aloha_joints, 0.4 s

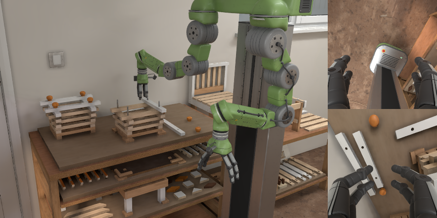R joints 83 14 45 43 136 124 -18, 144 -713 165, 0 -4 -100, 31 95 -4, 36, tips 18 -26 147, 18 26 146, -18 26 146, -18 -26 146. L joints -2 -37 20 125 128 137 -120, 264 190 110, 0 0 -100, 35 -94 0, 126, tips 18 74 147, 18 -74 147, -18 -74 147, -18 74 147. Torso joints 802. Base. Camera 1031 1077 770, -48 -82 -33, -86 50 1
[-0.033, -0.651, 0.347, 2.182, 2.234, 2.399, -2.095, 1.00, 0.018, 0.074, 0.147, 0.018, -0.074, 0.147, -0.018, -0.074, 0.147, -0.018, 0.074, 0.147, 1.443, 0.241, 0.786, 0.752, 2.377, 2.165, -0.309, 0.29, 0.018, -0.026, 0.147, 0.018, 0.026, 0.146, -0.018, 0.026, 0.146, -0.018, -0.026, 0.146, 0.802, 0.000, 0.000, 0.000]

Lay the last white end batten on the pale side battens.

[-0.033, -0.651, 0.347, 2.182, 2.233, 2.399, -2.095, 1.00, 0.018, 0.074, 0.147, 0.018, -0.074, 0.147, -0.018, -0.074, 0.147, -0.018, 0.074, 0.147, 1.471, 0.487, 0.506, 0.594, 2.547, 1.849, -0.428, 0.29, 0.018, -0.026, 0.147, 0.018, 0.026, 0.146, -0.018, 0.027, 0.146, -0.018, -0.026, 0.146, 0.802, 0.000, 0.000, 0.000]
